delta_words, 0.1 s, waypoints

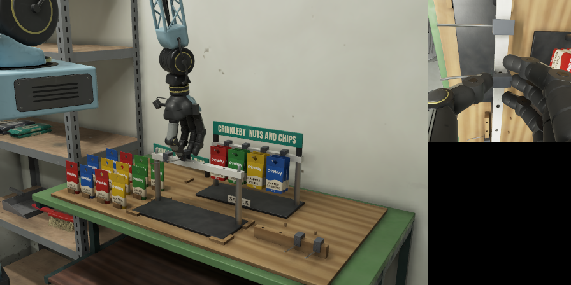R -92 391 1348, 6 99 9, 57 -10 82, 23, tips 0 -21 174, 30 13 176, 0 25 179, -30 15 176. Camera 614, 0 26 96, 100 0 0

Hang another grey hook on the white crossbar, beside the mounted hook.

R down 2 tipaway 0 close 14t500507497i500500500m500487496r500500500
